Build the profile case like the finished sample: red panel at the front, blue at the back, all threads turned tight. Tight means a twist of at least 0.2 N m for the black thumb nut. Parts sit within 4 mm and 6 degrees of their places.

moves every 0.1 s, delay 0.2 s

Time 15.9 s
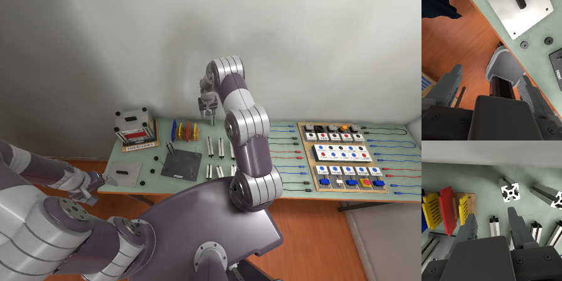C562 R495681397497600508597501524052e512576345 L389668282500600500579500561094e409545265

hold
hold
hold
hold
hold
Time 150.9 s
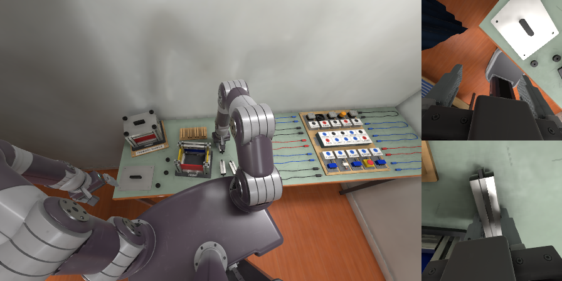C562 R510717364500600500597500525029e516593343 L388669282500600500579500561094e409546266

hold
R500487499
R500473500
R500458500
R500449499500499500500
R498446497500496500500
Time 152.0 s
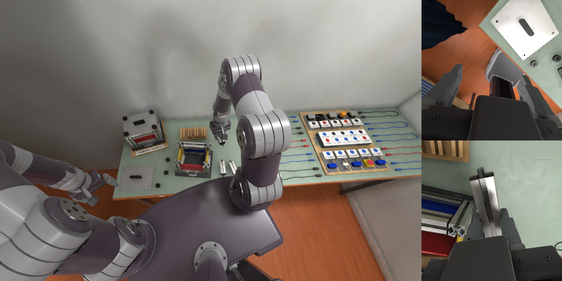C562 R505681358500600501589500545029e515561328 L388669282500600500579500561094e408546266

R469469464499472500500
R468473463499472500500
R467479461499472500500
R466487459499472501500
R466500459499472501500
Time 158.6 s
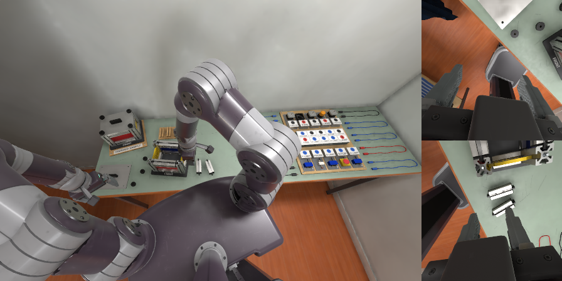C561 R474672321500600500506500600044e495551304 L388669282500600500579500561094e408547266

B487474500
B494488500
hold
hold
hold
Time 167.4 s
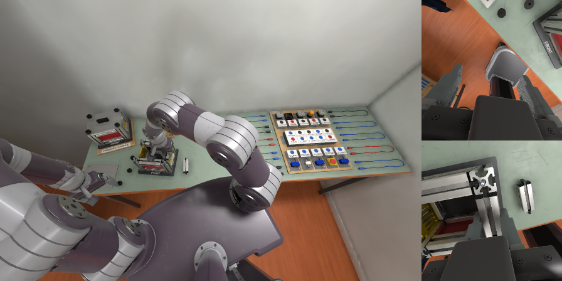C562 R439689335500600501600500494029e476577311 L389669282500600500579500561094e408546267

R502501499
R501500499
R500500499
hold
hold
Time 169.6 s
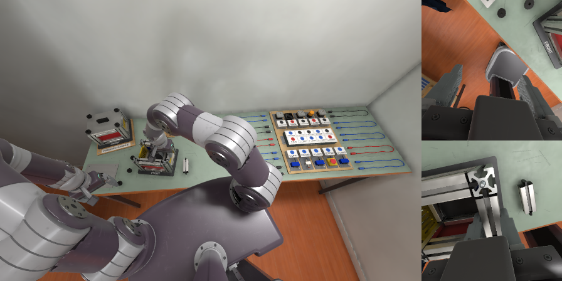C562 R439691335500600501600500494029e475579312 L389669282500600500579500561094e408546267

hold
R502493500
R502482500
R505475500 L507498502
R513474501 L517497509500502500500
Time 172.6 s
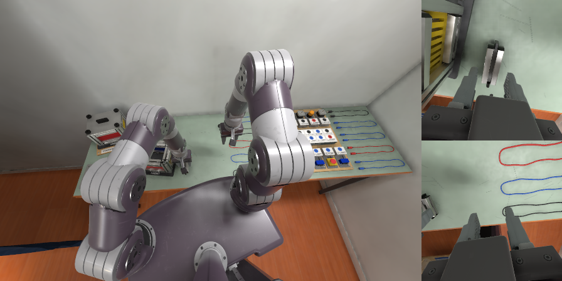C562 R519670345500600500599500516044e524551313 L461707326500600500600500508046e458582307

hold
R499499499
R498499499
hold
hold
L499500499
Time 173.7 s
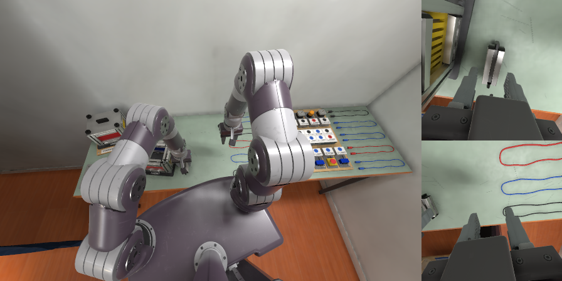C562 R518670345500600500599500516044e524551314 L461709326500600500600500508046e457583308

L500522499
L500514499
hold
R499499498
L500498498501500499474
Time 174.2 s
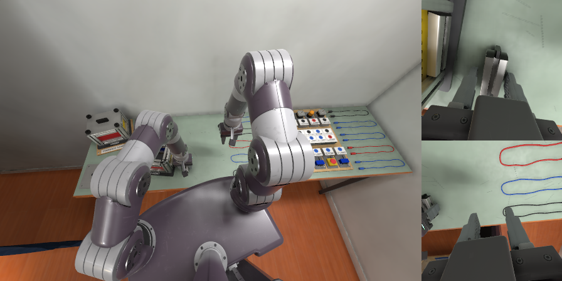C562 R518670345500600500599500516044e524551313 L461718326500600499600501508046e458592310

hold
L499499499500500500500
hold
hold
hold
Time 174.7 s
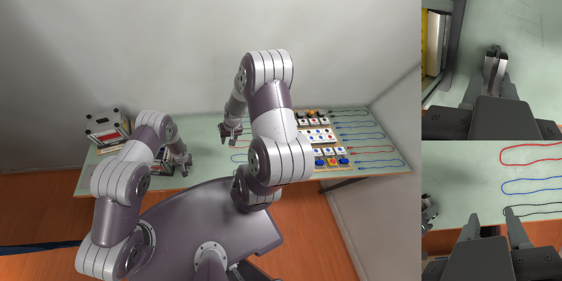C562 R518670345500600500599500516044e524551313 L461718325500600500600500508029e458592310

hold
hold
L500498499
hold
L500499499
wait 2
L500488499
L500475499
L499462498
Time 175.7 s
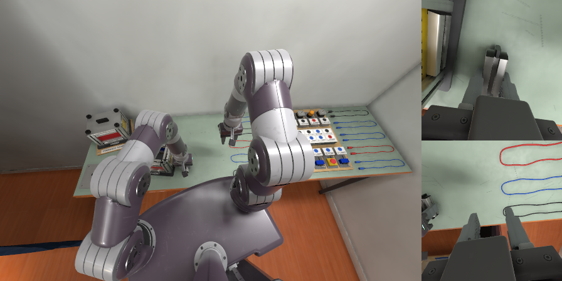C562 R518670345500600500599500516044e524551313 L461717325500600500600500508029e458592310

L497453498
L493449499500501500500
L487449501500503500500
L478453503499503500500
L470458504499503501500
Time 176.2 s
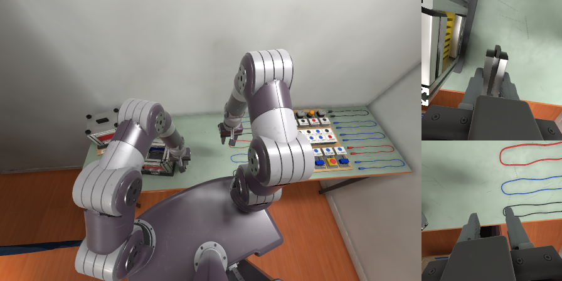C562 R518670345500600500599500516044e523551314 L460698326500600501600500507029e456573304

L462463505500503501500
L457469506500503501500
L453476506
L450483507499502501500
L448489508500503501500
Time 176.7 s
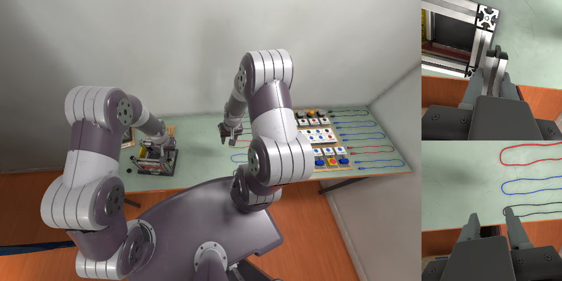C562 R518670345500600500599500516044e524551314 L442676329501600501600499501029e441556295

L447495508500503501500
L447500508500503501500
L448505508500503501500
L452513507500503501500
L460519505
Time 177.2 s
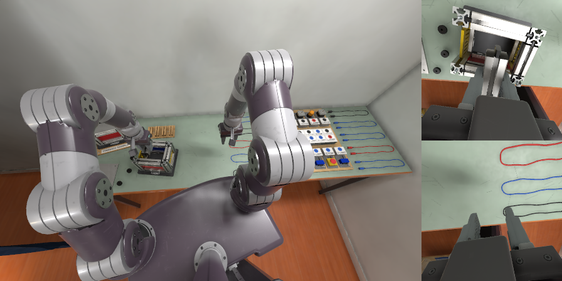C562 R518670345500600500599500516044e524551314 L416673333501600500600499496029e425558295

L475521503501501501500
L489519501
L498511499
L500503499
hold
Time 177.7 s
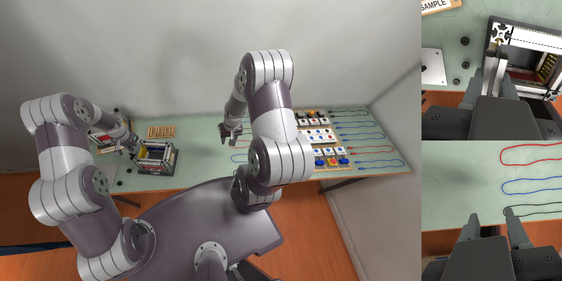C562 R518670345500600500599500516044e524551313 L402682335500600500600500493029e418567299

hold
hold
L501500500
L502501500499501500500
L503501501
L502501501499501500500
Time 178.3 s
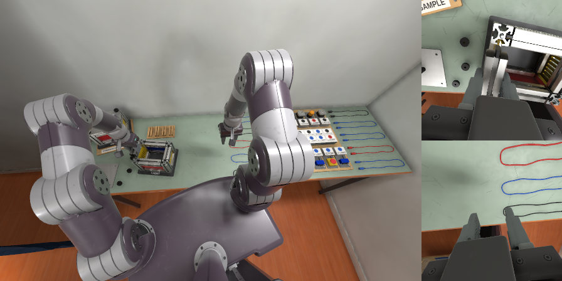C562 R518670345500600500599500516044e524551313 L402683336500600500600500493029e418567299

L501502501
L501504500
L501505499
L500504498
L500504499
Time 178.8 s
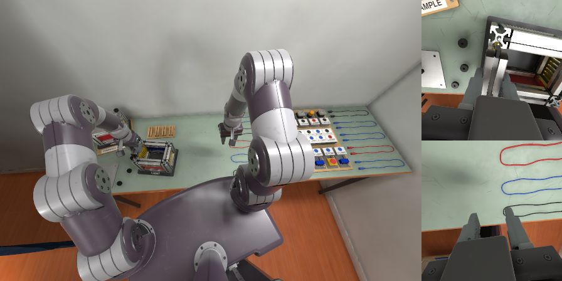C562 R518670345500600500599500516044e524551313 L403685336500600499600500492029e418569301

L500504499
L500504499
L500504499
L500505499
L501505499
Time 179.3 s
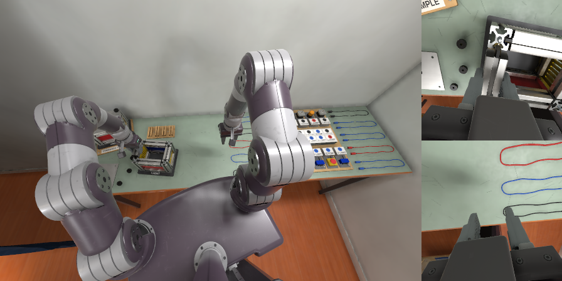C562 R518670345500600500599500516044e524551313 L403688336500600499600500492029e417571301

L500504499
L500504499
L500504499
L500504499
L500504499
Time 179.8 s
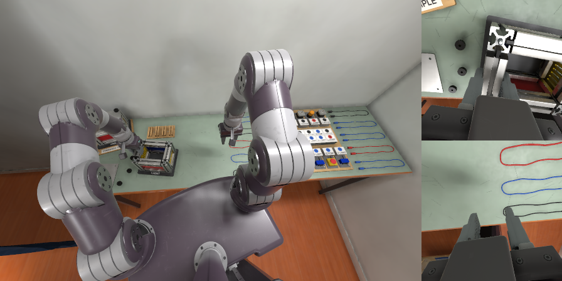C562 R518670345500600500599500516044e524551313 L403691336500600499600500492029e417574302

L500505499
L501504499
L501504499
L500502499
hold
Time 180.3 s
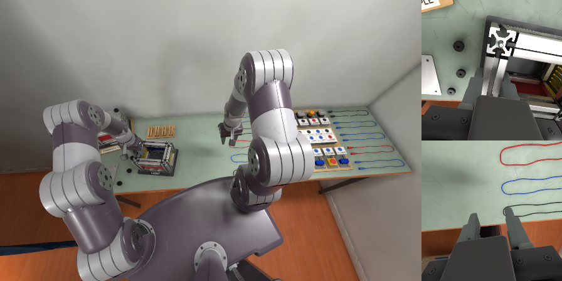C562 R518670345500600500599500516044e524551313 L403694336500600499600500492029e417576303

hold
hold
L500500499500500500515
hold
hold
hold
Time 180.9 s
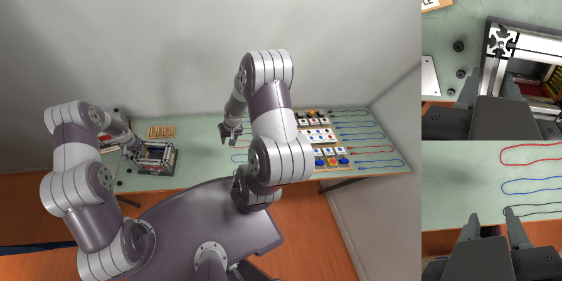C562 R518670345500600500599500516044e524551313 L403694336500600499600500492044e416576303

L501493499
L501483499
L498475498500498500500
L493472496500495500500
L482478492500487500494
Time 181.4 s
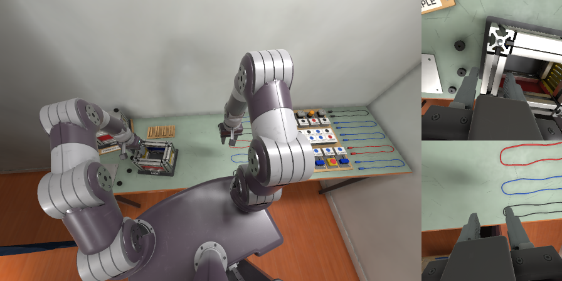C562 R518670345500600500599500516044e524551313 L403688336500600499600500493044e417572301

L468490487500477500500
L458502484500469500500
L453509483500465500500
L453514482500465500500
L454517482500465500500
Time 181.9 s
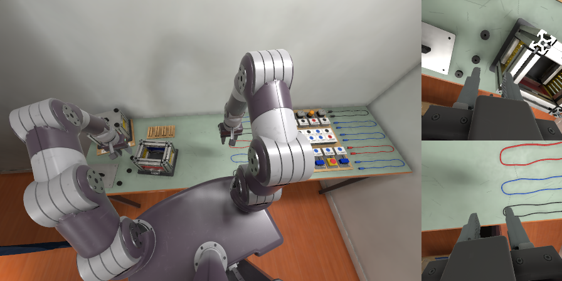C562 R518670345500600500599500516044e524551314 L386685330501600500594500535038e407570296

L455518482500464501500
L455519483500464501500
L456520483500464501500
L456521483500464501500
L457523483500465501500
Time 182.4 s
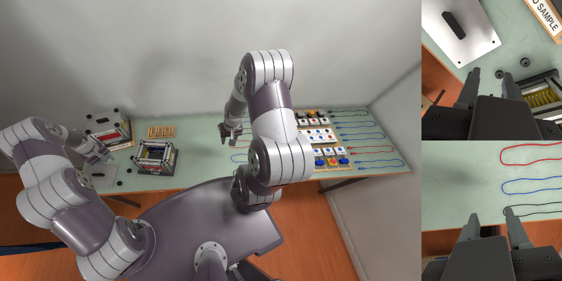C562 R518670345500600500599500516044e524551313 L363695321501600499553500585038e392582291

L458524484501465501500
L463522486501470501500
L472519489500480501500
L483513493500489501500
L494506497
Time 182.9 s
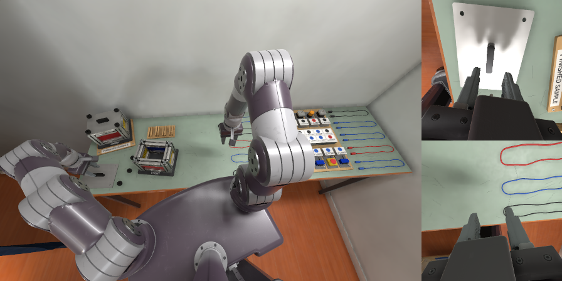C562 R518670345500600500599500516044e524551314 L343706314501600500501500600038e381598285

hold
L501499500500500501500
L501499500
hold
L503502500
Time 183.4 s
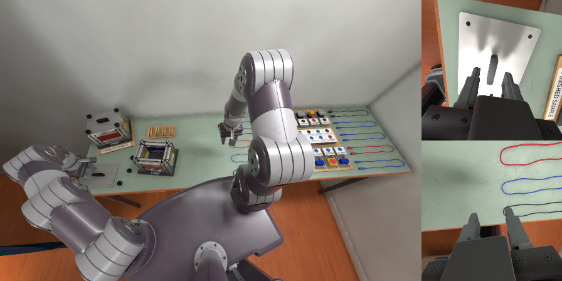C562 R518670345500600500599500516044e524551314 L341708313500600500497500600038e380600284

L505506501
L506512501
L504518500
L502520499
L501518500
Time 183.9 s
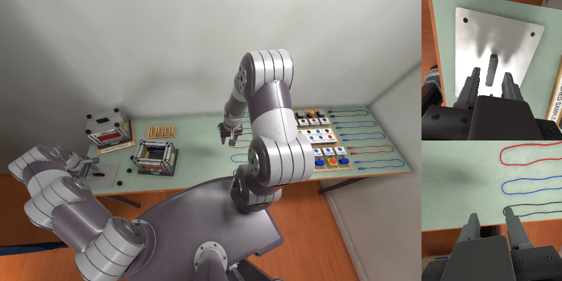C562 R518670345500600500599500516044e524551314 L343713314500600500497500600038e380605285

L500512500
hold
L501500499
hold
L501498499500501501469
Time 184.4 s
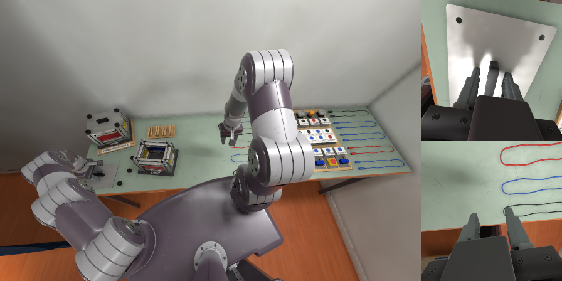C562 R518670345500600500599500516044e524551313 L343719314500600500497500600038e381610285

hold
L501499500
hold
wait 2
L502488499
L503475499
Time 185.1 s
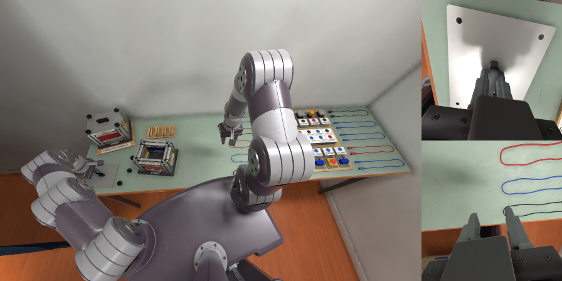C562 R518670345500600500599500516044e524551314 L343719314500600500498500600014e381610286

L507459500
L514450501500501500500
L522449502
L529452502500501500500
L536458502500502500500
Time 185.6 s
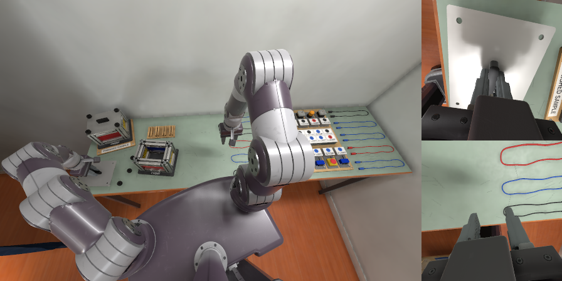C562 R518670345500600500599500516044e525551313 L347703314499600500499500600014e384589286

L541462503500502499500
L544467503499502499500
L547470503
L549474504500502500500
L551477504
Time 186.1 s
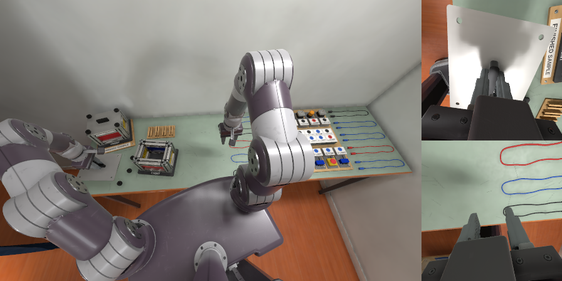C562 R518670345500600500599500516044e524551313 L366683316499600499502501600014e398568286

L551480504500502499500
L552482503
L553485504500501499500
L554488504500501499500
L554490504500502499500
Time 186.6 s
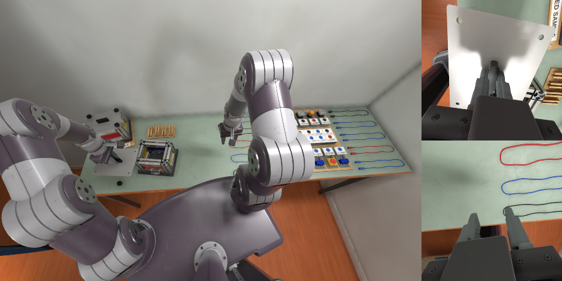C562 R518670345500600500599500516044e524551313 L392673318499600500504501600014e415556287

L554492504
L554497504500502500500
L550502503
L539507503500501499500
L526510502
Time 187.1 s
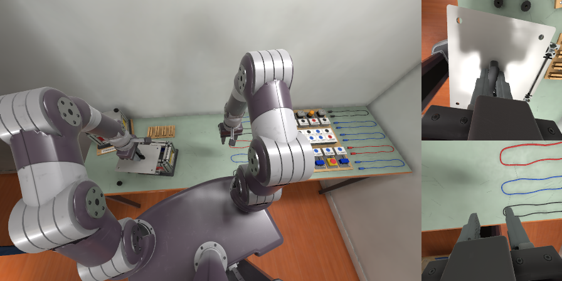C562 R518670345500600500599500516044e524551314 L419671321498600499507501600014e431552289

L512508500
hold
hold
hold
Re500500499 L496500510e497503510
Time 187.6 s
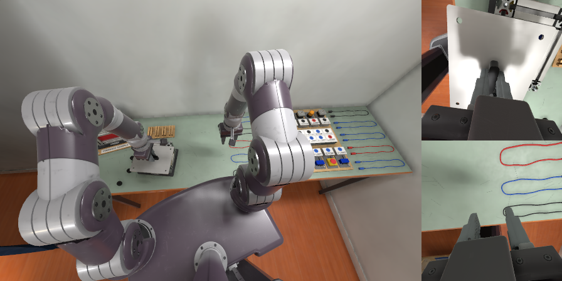C562 R518670345500600500599500516044e524551313 L428675321499600499508501600014e434554291

L491503522
L486507532501500500500
L484510533
L488512523
L494512511
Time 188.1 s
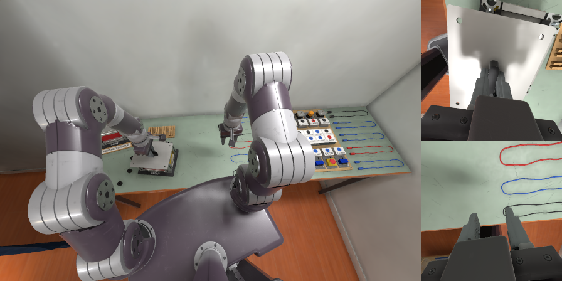C562 R518671345500600500599500516044e524552313 L424678331499600499508501600014e431561298

L499507503
hold
L500498499
hold
hold
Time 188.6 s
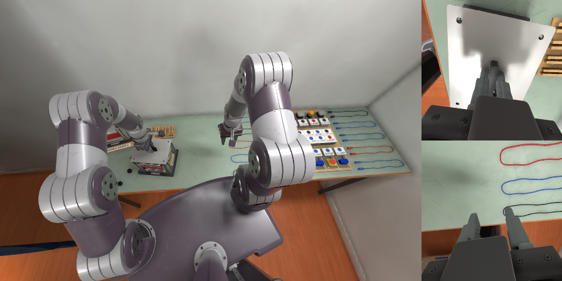C562 R518671345500600500599500516044e524552313 L422683336499600500508500600014e430565301

L500500499
L500501499
L500502499
L500503499
L500503499
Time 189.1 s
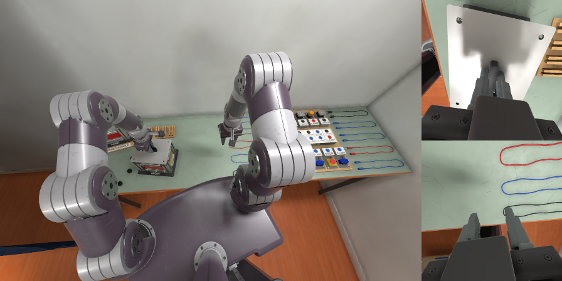C562 R518671345500600500599500516044e524552313 L422684336499600500508500600014e430566301

L500503499
L500504498
L500504498
L500503499
L501502499
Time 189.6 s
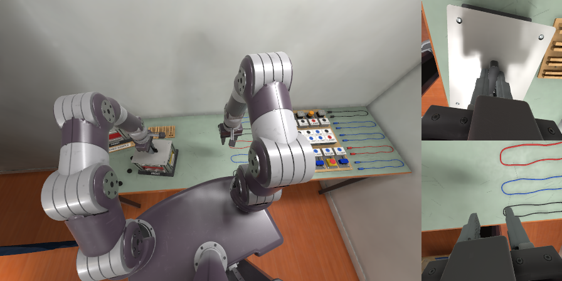C562 R518671345500600500599500516044e524552313 L422687336499600500508500600014e429568302

L501501499
hold
hold
L500498499
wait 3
L500499499500500500514
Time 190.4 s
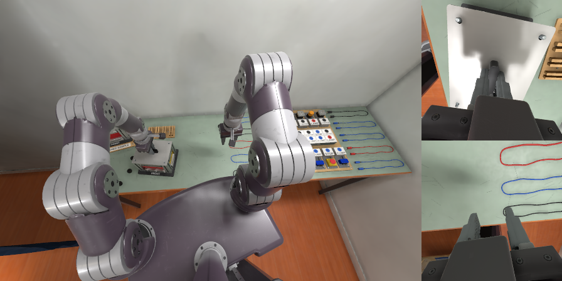C562 R518671345500600500599500516044e524552313 L422688336499600499508501600014e429569303

hold
hold
hold
L500496499
L500486499
L498478499500499500500
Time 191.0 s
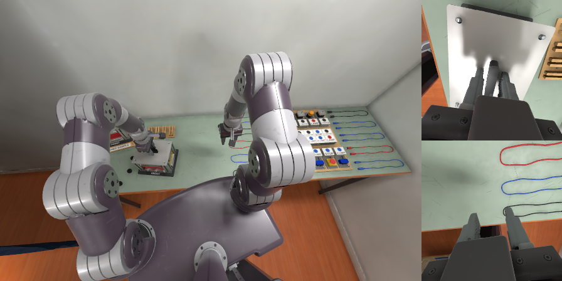C562 R518671345500600500599500516044e524552313 L421688336499600499508501600028e429569303

L493476499500496500500
L482481500500491500512
L467490502500483499500
L455498503500475499500
L450506504500472500500
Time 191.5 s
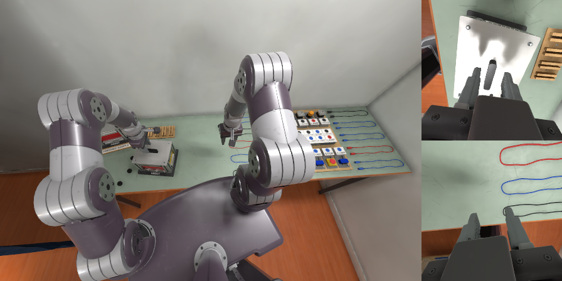C562 R518671345500600500599500516044e524552313 L416678337499600500498500600040e428563299

L451512504501471500500
L453519503501470501500
L457526503501470501500
L464535503500471500500
L474541502501474500500
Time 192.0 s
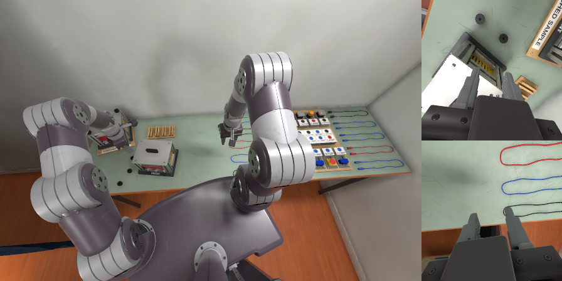C562 R518671345500600500599500516044e524552313 L390686339500600500444500583040e410574300

L486546501501482501500
L494543500501490501500
L499533499
L501521499501499501500
hold
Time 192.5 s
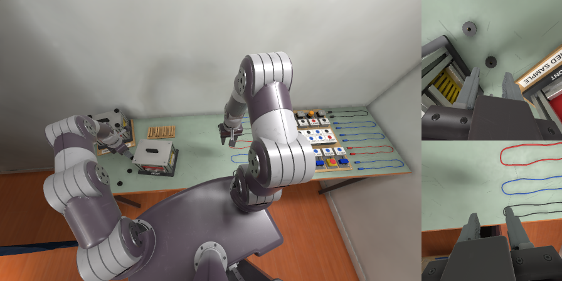C562 R518671344500600500599500516044e524552313 L382707340501600500423501564040e404594303

L501502500
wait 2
L501499499
Re500503495 L501500499
L501509499
L502519499
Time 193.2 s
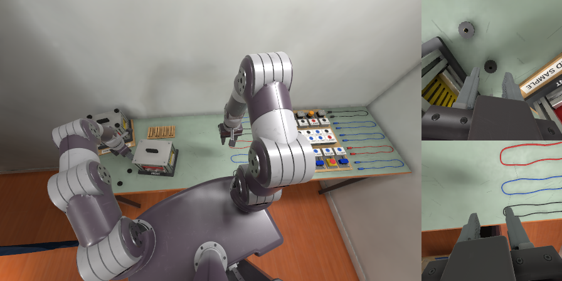C562 R518671345500600500599500516044e524552312 L382710340500600500423500564040e404596304

L502524499
L501525499
L500516499
L501506499
hold
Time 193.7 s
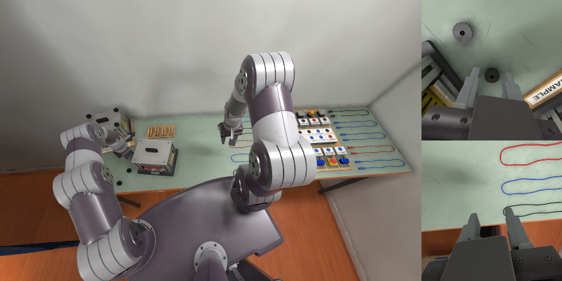C562 R518670345500600500599500516044e524551312 L383718340500600500423500564040e404603305

L501499499500500500475
hold
hold
hold
hold
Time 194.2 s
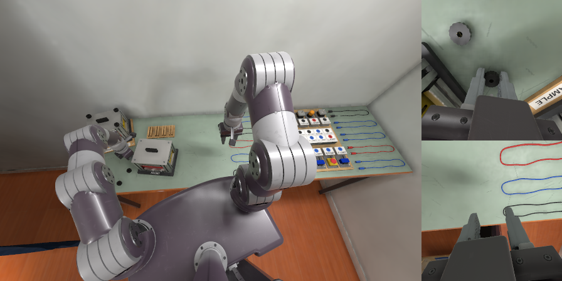C562 R518670345500600500599500516044e524551312 L383720340500600500423500564025e404605305

L500499499
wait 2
L500488499
L500475499500499500500
L501461499500496500500
L503452500499491500500
L508448502499484499500
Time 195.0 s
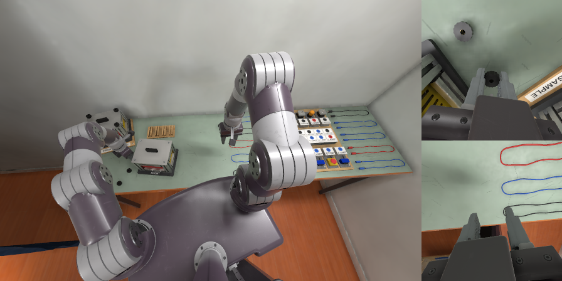C562 R518670344500600500599500516044e524551312 L383711340500600501421499562024e404596304

L513449505499478499500
L519452509499474499500
L526457512499473499500
L533464515499474499500
L537471518500475499500
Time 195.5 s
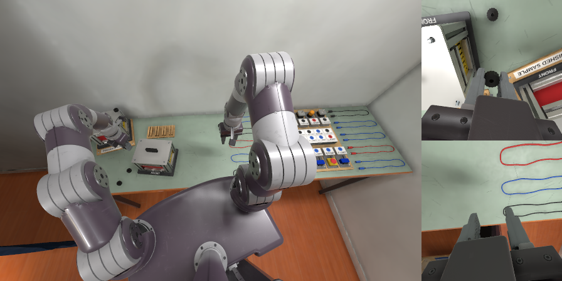C562 R518670345500600500599500516044e524551312 L390686344500600500404500527024e411576302

L533484516500480499500
L525495512500487500500
L513500506500494500500
L504500502
hold
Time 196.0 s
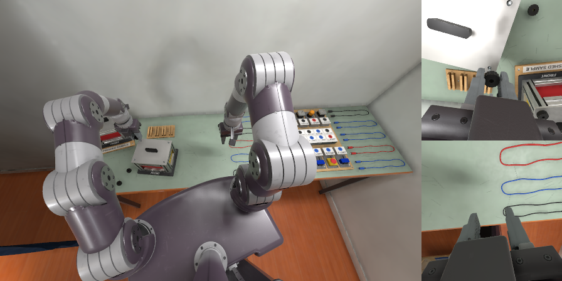C562 R518670345500600500599500516044e524551312 L404678351500600499400500497024e420572304

hold
hold
L500501499
L500503499
L500504499
L500505499
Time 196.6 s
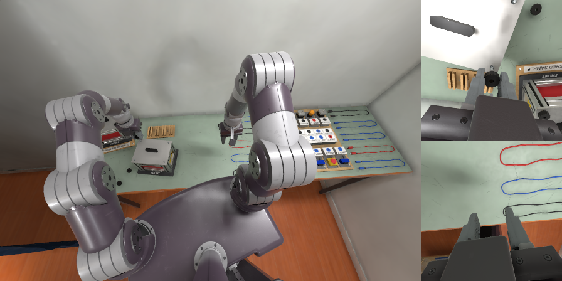C562 R518670345500600500599500516044e524551312 L404679352500600499400500497024e420573304

L500505499
L500505499
L500504499
L500505498
L500505498
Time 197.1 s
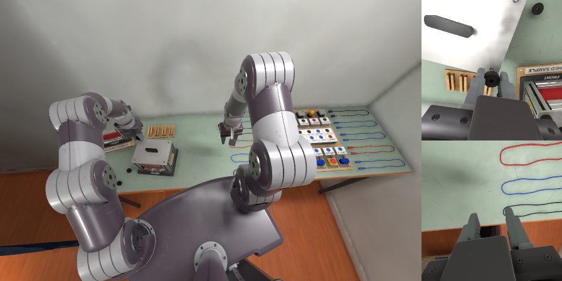C562 R518670345500600500599500516044e524551312 L404681352500600499400500497024e420574305

L500505499
L500505500
L500505499
L500504499
L500504499
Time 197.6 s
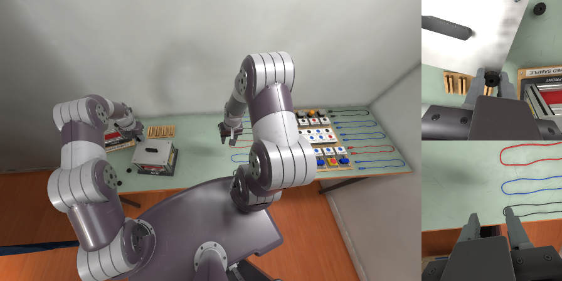C562 R518670345500600500599500516044e524551312 L404685351500600499400500497024e420577306

L500499499
hold
hold
hold
hold
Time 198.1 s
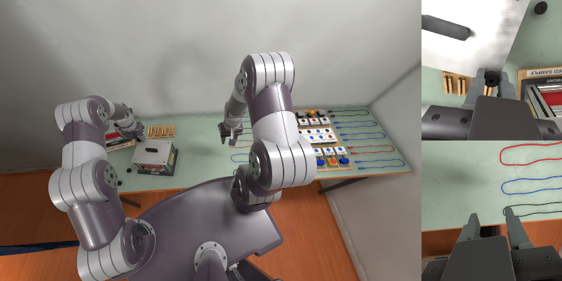C562 R518670345500600500599500516044e524551312 L404686352500600499400500497024e420577306

hold
L501499499500524500500
L501499499500549500500
L501499499500560500500
L501499499500560500500
L500499498500561500500
